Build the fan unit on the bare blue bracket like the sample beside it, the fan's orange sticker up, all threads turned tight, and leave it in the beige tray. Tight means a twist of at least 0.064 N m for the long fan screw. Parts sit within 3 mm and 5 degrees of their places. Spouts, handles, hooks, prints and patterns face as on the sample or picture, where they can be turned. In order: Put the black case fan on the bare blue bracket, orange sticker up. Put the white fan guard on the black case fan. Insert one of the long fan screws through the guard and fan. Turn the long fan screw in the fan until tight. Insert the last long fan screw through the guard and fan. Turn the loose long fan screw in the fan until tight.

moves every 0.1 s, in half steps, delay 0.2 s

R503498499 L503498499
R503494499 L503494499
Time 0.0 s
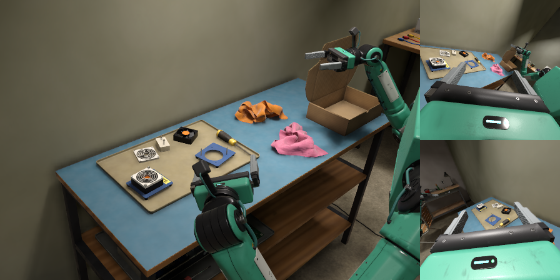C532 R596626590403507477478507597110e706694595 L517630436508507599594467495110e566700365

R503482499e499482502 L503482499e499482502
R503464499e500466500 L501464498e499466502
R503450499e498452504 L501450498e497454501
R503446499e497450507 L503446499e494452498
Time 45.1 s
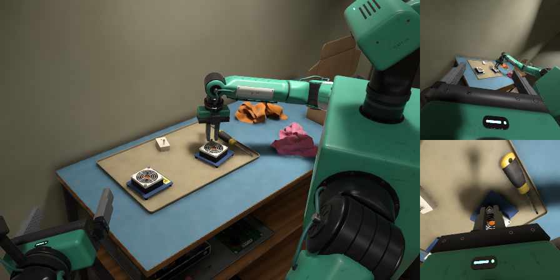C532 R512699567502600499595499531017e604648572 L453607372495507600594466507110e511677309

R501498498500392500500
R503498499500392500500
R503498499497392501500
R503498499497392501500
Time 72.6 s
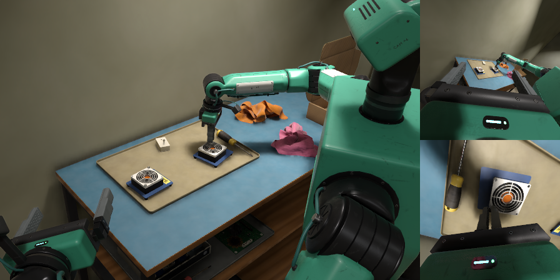C532 R510699567500600500473500404007e603636576 L453607372495507600594466507110e511677309

R501502498500596500500
R501502498500596500500
R500502500500590500500
R500502500500568500500
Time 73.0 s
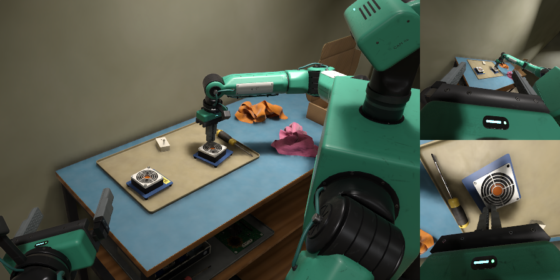C532 R510699567501600500414501449006e603637575 L453607372495507600594466507110e511677309

R500502500500546500500
R500502500500534500500
R500502500500532500500
R502502501500532500500
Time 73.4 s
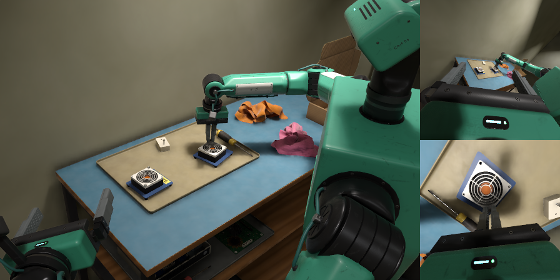C532 R510699567501600500401501483006e603638575 L453607372495507600594466507110e511677309

R502502501500536500500
R500502500500556500500
R500502500502580501500
R500502500502592501500e501518494
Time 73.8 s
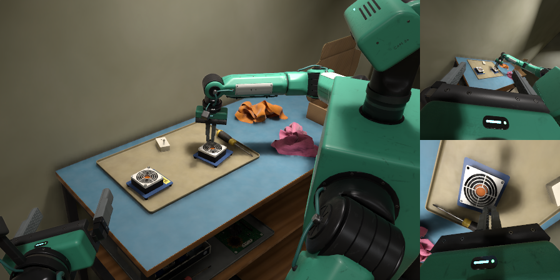C532 R510699567501600500400501510006e603639575 L453607372495507600594466507110e511677309

R500500500499594502500
R500500500499596502500
R500500500501592503500
R500500500502570501500
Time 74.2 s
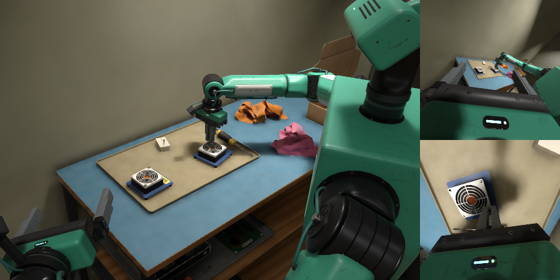C532 R510699567501600500428501569006e602641574 L453607372495507600594466507110e511677309

R500500500500546500500
R502500501500534500500
R502500501500532500500
R502500501500530500500
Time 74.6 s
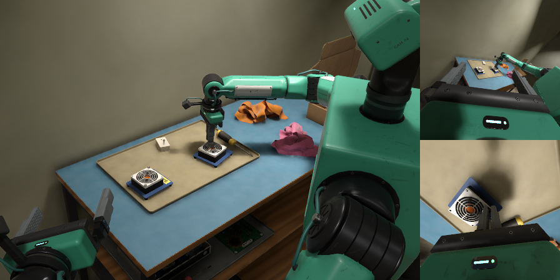C532 R510699567501600500467500594006e602643574 L453607372495507600594466507110e511677309

R500500500500534500500
R500500500501558503500
R502500501501582503500
R502500501500592500500
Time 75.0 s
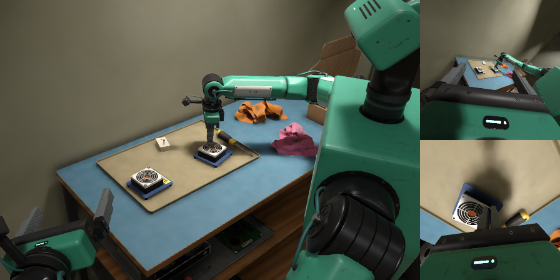C532 R510699567501600500493500600006e602644573 L453607372495507600594466507110e511677309

R502500501500594500500
R502500501500594500500
R502500501502596501500e498524490
R502500501502596501500
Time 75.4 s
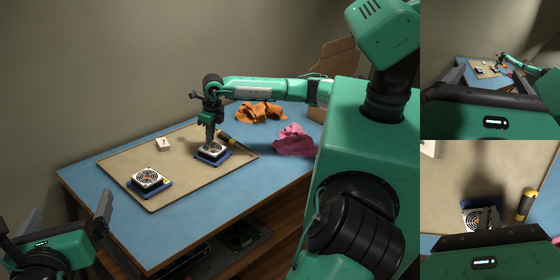C532 R510699568501600500556500583006e603646573 L453607372495507600594466507110e511677309

R501500498501594503500
R501500498499596502500
R501500498499596502500
R501498498500500500500
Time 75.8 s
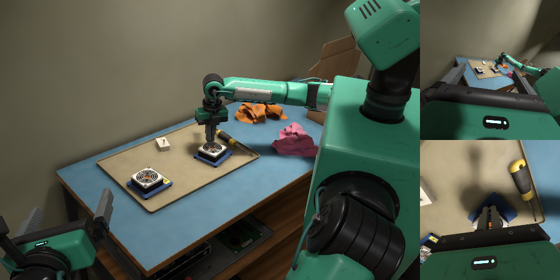C532 R510699568501600500596499527006e603649571 L453607372495507600594466507110e511677309

hold
hold
hold
hold
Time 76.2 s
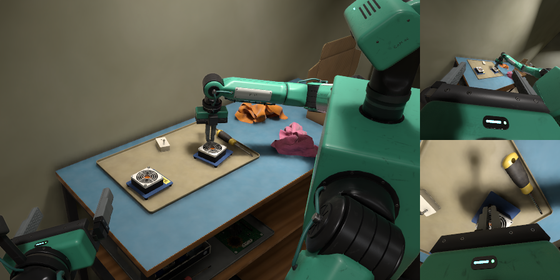C532 R510699568501600500598499518006e603650571 L453607372495507600594466507110e511677309

R503498499500504500500
R503500499500520500500
R503500499500534500500
R503500499500528500500
hold
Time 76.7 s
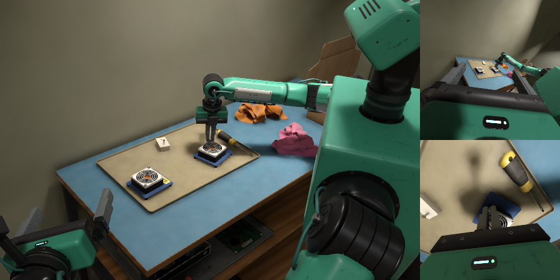C532 R510699568501600500600499509006e603650571 L453607372495507600594466507110e511677309

hold
R503502499500514500500
R503502499500524500500
R503502499500518500500
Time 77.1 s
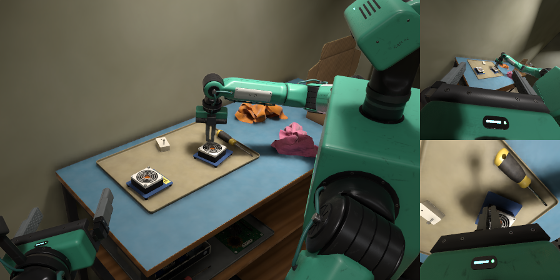C532 R510699568501600500600499497006e603651570 L453607372495507600594466507110e511677309

hold
hold
R503500499500502500517
hold
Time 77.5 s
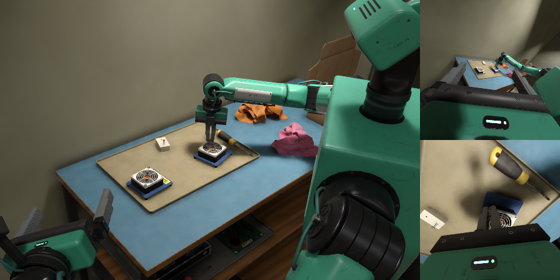C532 R510699568501600500599499489006e603651570 L453607372495507600594466507110e511677309

hold
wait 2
R500486500
R500474500500498500500
R494466499500490500500
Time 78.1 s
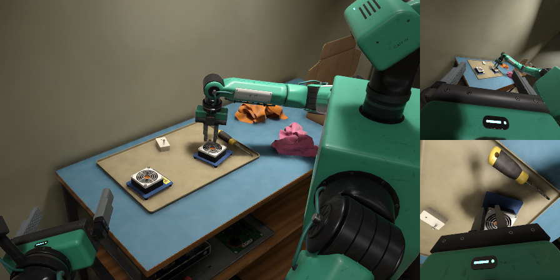C532 R510700568501600500599499489023e603651570 L453607372495507600594466507110e511677309

R486468498500480500500
R475478498500472500500
R473490497500466500500
R471496496500464500500
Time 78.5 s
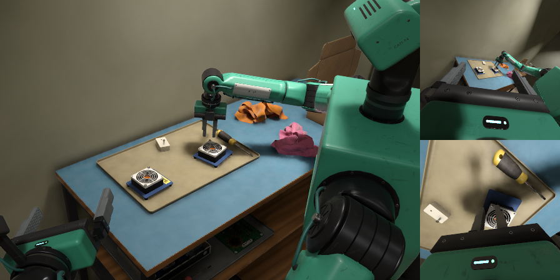C532 R508694568501600500600499496023e600650571 L453607372495507600594467507110e511677309

R470498498502464501500
R470498498501464503500
R471498496499462502500
R470498498500462500500
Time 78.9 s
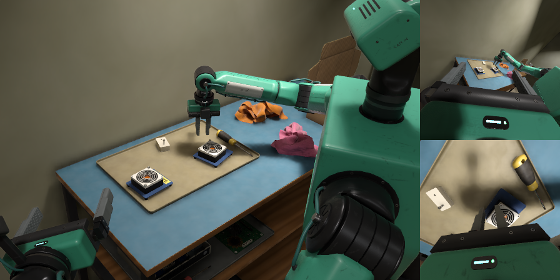C532 R502693567501600500598499522023e594651570 L453607372495507600594466507110e511677309

R468498497500464500500
R468498497500464500500
R469498496500464500500
R470496498500464500500
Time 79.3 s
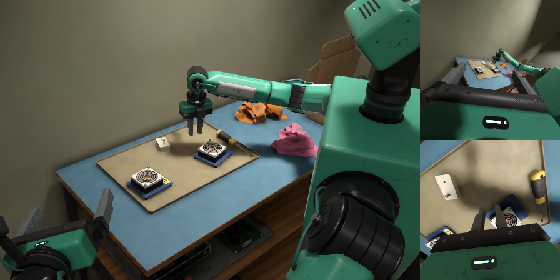C532 R495693567501600500588500547023e587651569 L453607372495507600594466507110e511677309

R470498498500464500500
R470498498502462501500
R470498498501462503500
R470498498499464502500
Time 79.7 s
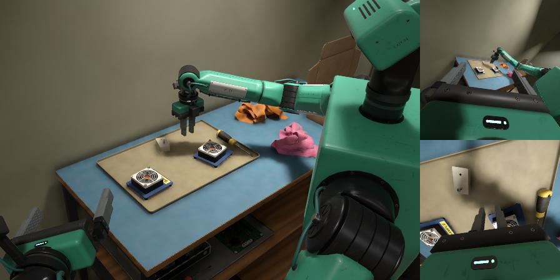C532 R488693566501600499572500569023e580651568 L453607372495507600594466507110e511677309

R469498496500464500500
R468498497500464500500
R468498497500462500500
R470496498500464500500
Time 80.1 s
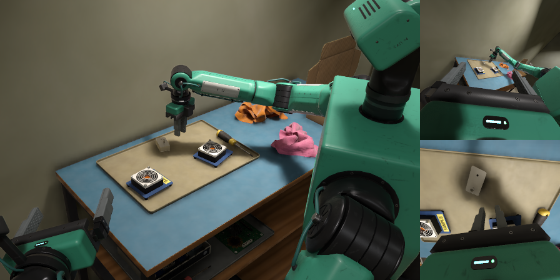C532 R480693565501600500547500588023e572650566 L453607372495507600594466507110e511677309

R471498496500464500500
R470498498499464502500
R472500499499464502500
R477504499502466501500
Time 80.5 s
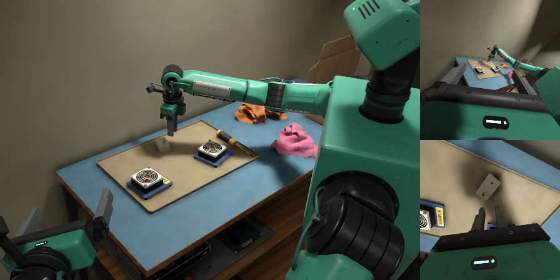C532 R474693565501600499525500597023e567649564 L453607372495507600594466507110e511677309

R481512498502472501500
R486518498500484500500
R494522499500494500500
R500514500
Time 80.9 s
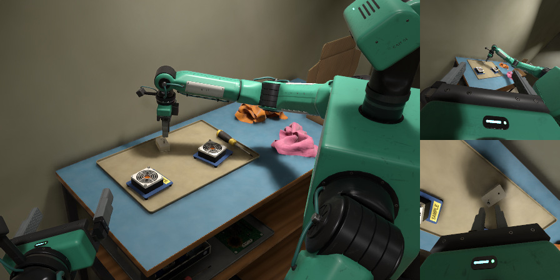C532 R469694565501600500501500600023e562648563 L453607372495507600594466507110e511677309

R503504499
hold
hold
R500504500
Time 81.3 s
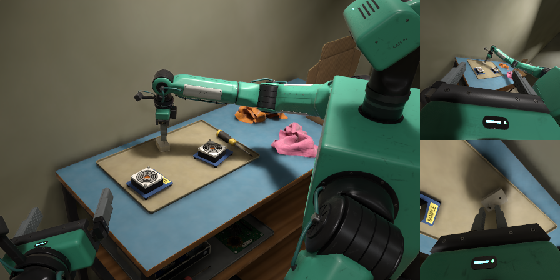C532 R468698565501600500498500600023e561649562 L453607372495507600594466507110e511677309

R500512500
R501514498
R503512497
R503506499
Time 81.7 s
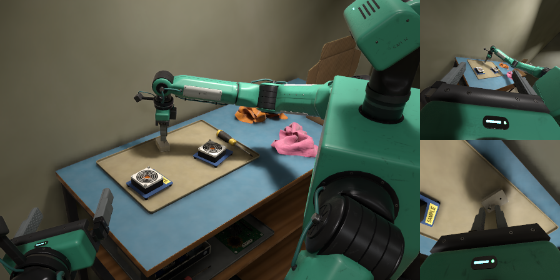C532 R467699565501600500498500600023e561649562 L453607372495507600594466507110e511677309

hold
hold
hold
R501498498500500500476
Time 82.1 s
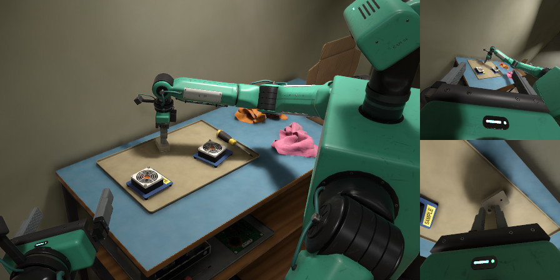C532 R468701564501600500498500600023e561650561 L453607372495507600594466507110e511677309

hold
hold
hold
hold
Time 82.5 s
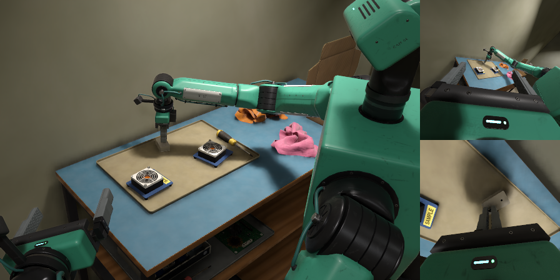C532 R467701564501600500498500600007e561650561 L453607372495507600594466507110e511677309

hold
R503488499
R503474499
R502458501
R504448500e493490501
R512440497500496500500
R524440490498490499500
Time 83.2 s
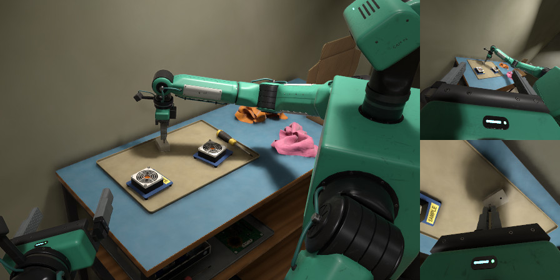C532 R467696564501600500498500600007e560648562 L453607372495507600594466507110e511677309

R540458482498478499500
R557482474500468500500
R567496470500464500500
R570498469498464499500
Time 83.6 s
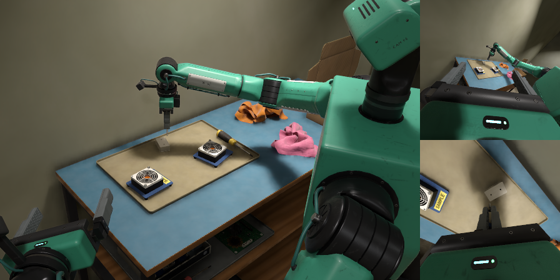C532 R472685562501600499490501599007e564645565 L453607372495507600594466507110e511677309

R568500468498464499500
R568500468498464499500
R568500468498464499500
R570500469498462499500
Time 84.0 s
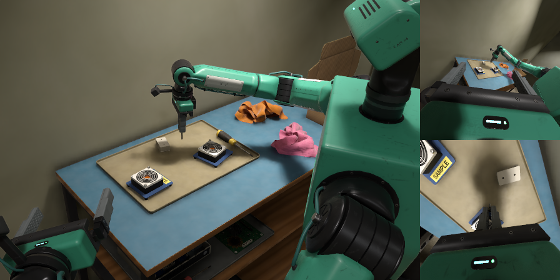C532 R486684556500600500464500593007e577644570 L453607372495507600594466507110e511677309

R570500469498462499500
R567498470498464499500
R565498469500466500500
R562500472500466500500
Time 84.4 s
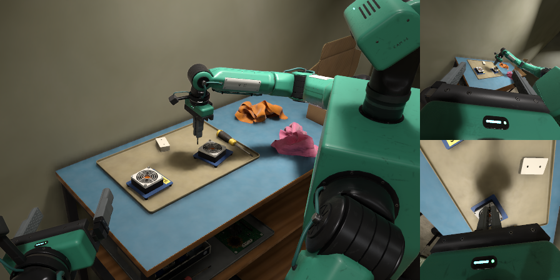C532 R500685550500600499440501580007e590641573 L453607372495507600594466507110e511677309

R549508477499474497500
R532516485498482499500
R517520492
R508520497
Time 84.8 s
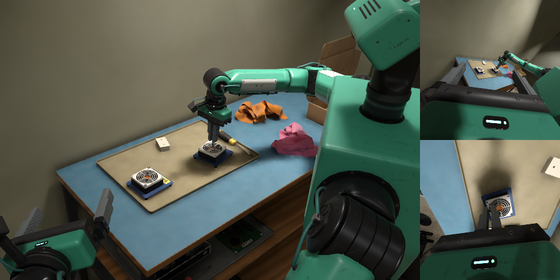C532 R513685545501600499423501564007e600637576 L453607372495507600594467507110e511677309

R503512499
hold
hold
R502500501502500501500
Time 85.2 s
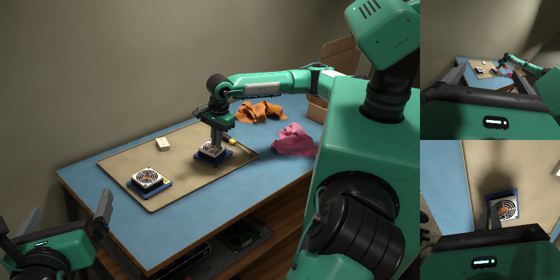C532 R515689544501600499421501561007e602637576 L453607372495507600594466507110e511677309

R502502501504500502500
R500502500505500504500
R500502500505500504500
R502504501505500504500
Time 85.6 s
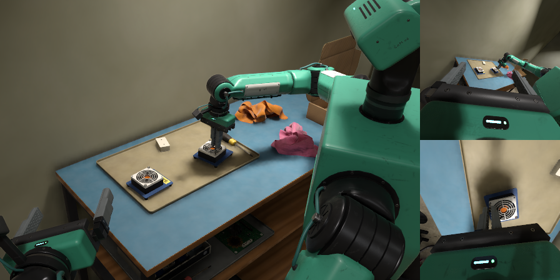C532 R514690544500600500421500561007e602637576 L453607372495507600594466507110e511677309

R503506499
R503506499
R503506499
R502506501
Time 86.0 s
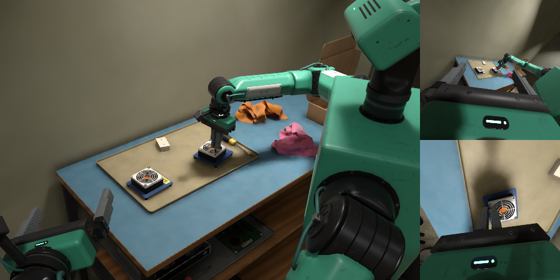C532 R514691544498600503421496561007e603637576 L453607372495507600594466507110e511677309

R500506500
R501506498
R501508498
R503508499
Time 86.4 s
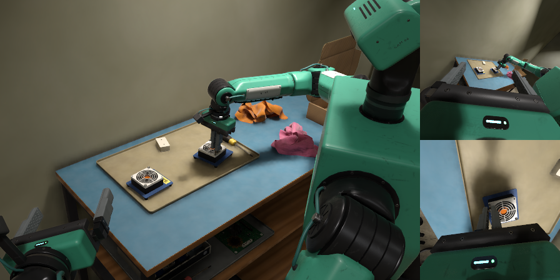C532 R514693544498600503421497561007e603637575 L453607372495507600594466507110e511677309

R503508499
R502510501
R502510501
R503510499
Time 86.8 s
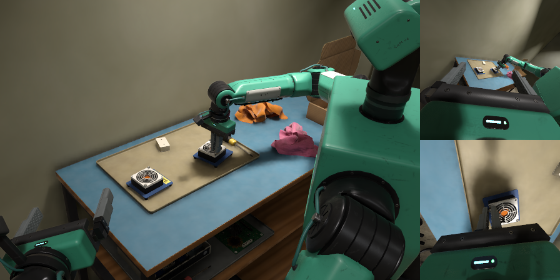C532 R514695544498600503421496561007e603638575 L453607372495507600594466507110e511677309

R503510499
R501510498
R501508498
R503508499
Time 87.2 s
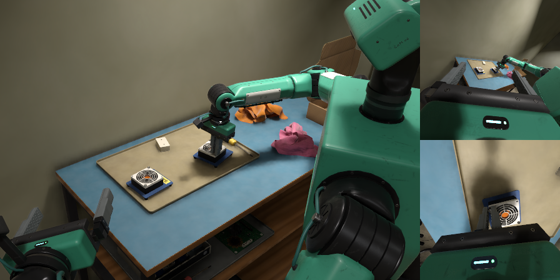C532 R514697544498600503421496561007e603639575 L453607372495507600594466507110e511677309

R502508501
R503498499
hold
R502498501
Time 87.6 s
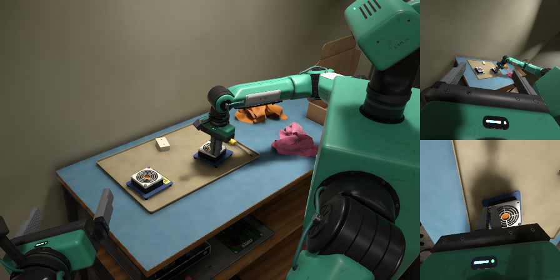C532 R514699544498600503421496561007e603639575 L453607372495507600594467507110e511677309

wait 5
R503498499
hold
R502500496
hold
R503502497
R503504497
R503498499
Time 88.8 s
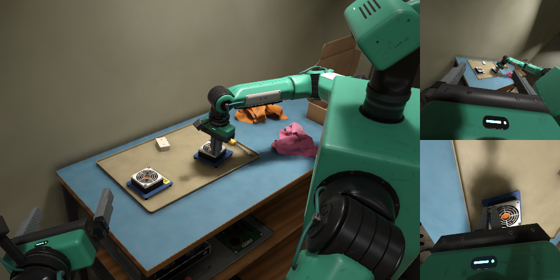C532 R515699544498600503421496561007e603639575 L453607372495507600594466507110e511677309

hold
R501498498
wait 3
R501498498500506500504
R501498498499540502500
R501498498497578501500
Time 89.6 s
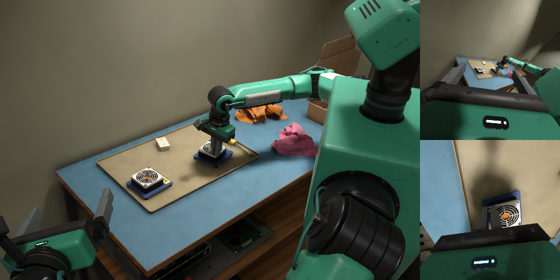C532 R515699544498600503421496561007e603639575 L453607372495507600594466507110e511677309

R501498498497596503500
R503498499498600504500
R503498499498600504500
R502498501498600504500
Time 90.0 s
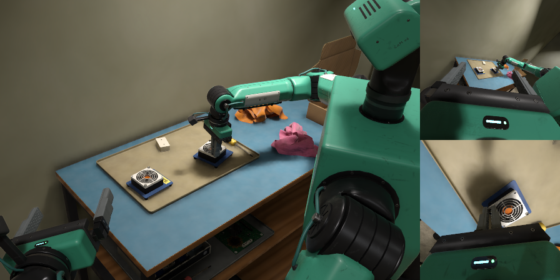C532 R514699544498600502457497590007e603641574 L453607372495507600594466507110e511677309

R502498501498600504500
R502498501498600504500
R501498498497600503500
R501498498497600503500
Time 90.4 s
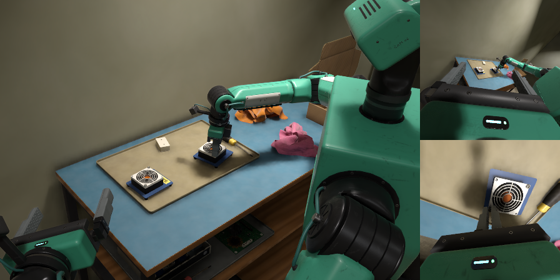C532 R515698544498600503529498596007e604643573 L453607372495507600594466507110e511677309

R503498499498600504500
R502498501498600504500
R502498501498600504500
R503498499498600504500
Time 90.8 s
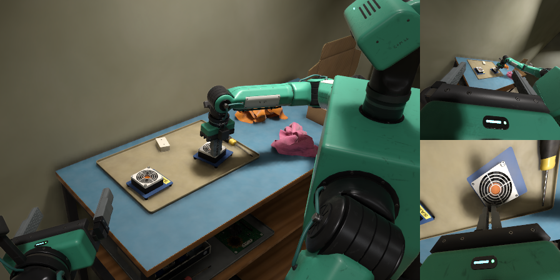C532 R515699544498600503586500552007e604647572 L453607372495507600594466507110e511677309

R503498499498600504500
R501498498496600505500
R500498500496600505500
R503498499498594504500
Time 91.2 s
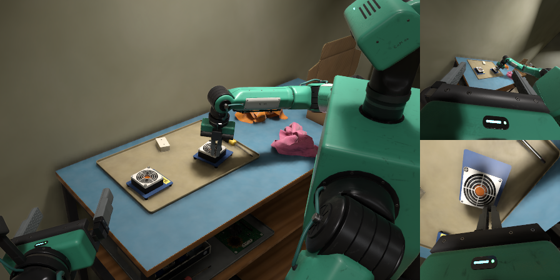C532 R515699544498600503598502481007e604651570 L453607372495507600594466507110e511677309

R503498499499560502500
hold
R500498500500504500500
hold
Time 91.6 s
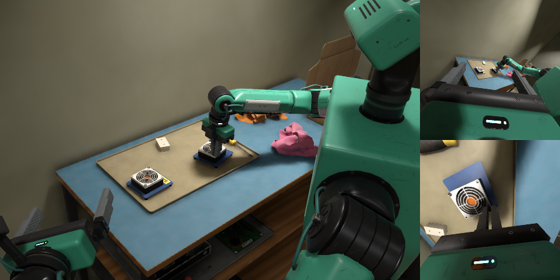C532 R515699544498600503569503427007e605655568 L453607372495507600594466507110e511677309

hold
R502498501500496500510
R502498501500492500500
R503498499497484497500
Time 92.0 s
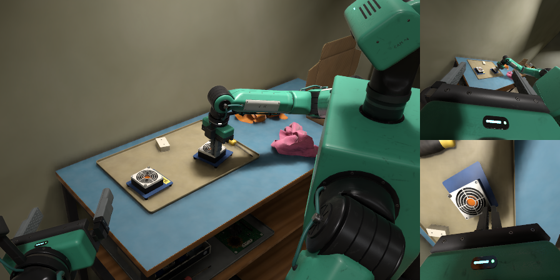C532 R515699544498600503567503426007e604655568 L453607372495507600594466507110e511677309

R503498499495472496500
R503498499495442496500
R503498499499412497500
R502498501500396500500
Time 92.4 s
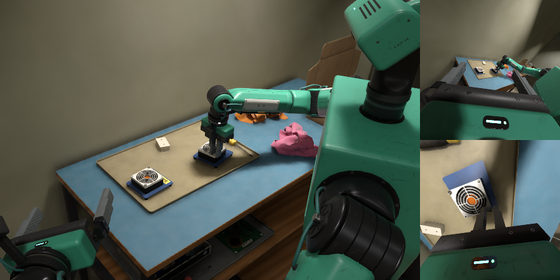C532 R515699544500600501576501435017e604654569 L453607372495507600594466507110e511677309

R503498499500394500500
R502498501500394500500
R501500498500394500500
R503498499500394500500
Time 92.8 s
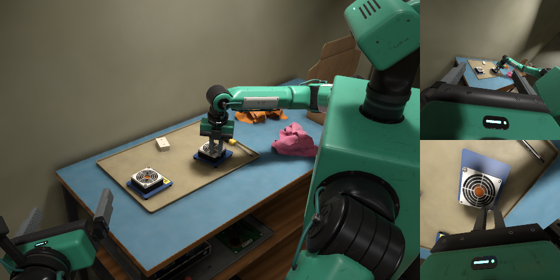C532 R515698544501600500600499499017e604650571 L453607372495507600594466507110e511677309

R503498499498394499500
R502498501498394499500
R502500501500394500500
R503500499500394500500
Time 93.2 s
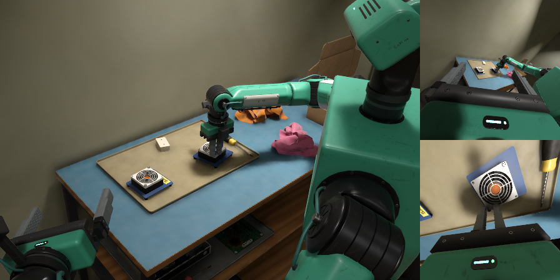C532 R515699544501600500572499570017e603646572 L453607372495507600594466507110e511677309

R503498499500394500500
R503498499500394500500
R501498498498394499500
R500498500498394499500
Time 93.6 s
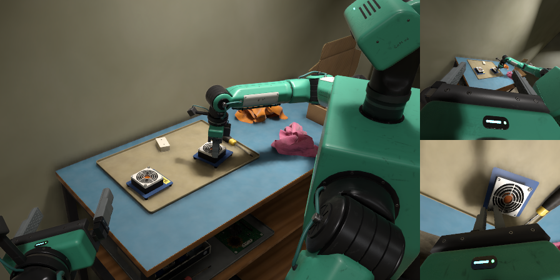C532 R515699544501600500502500600017e603643573 L453607372495507600594466507110e511677309

R502498501499394502500
R503498499499394502500
R503500499500394500500
R500498500500394500500
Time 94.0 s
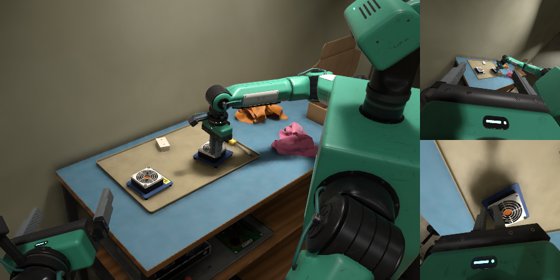C532 R515699544501600500431500572017e603641574 L453607372495507600594466507110e511677309

R502498501498394499500
R503498499498394499500
R503500499500394500500
R503500499500394500500
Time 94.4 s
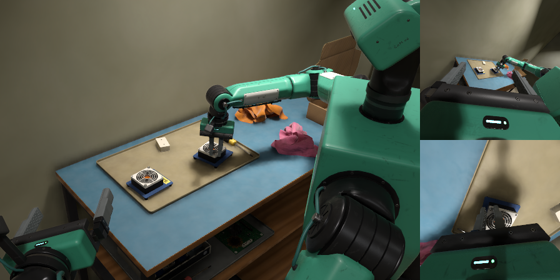C532 R515699544501600500400501503017e602638575 L453607372495507600594466507110e511677309

R503498499500394500500
R500498500500394500500
R500498500500394500500
R503500499500394500500
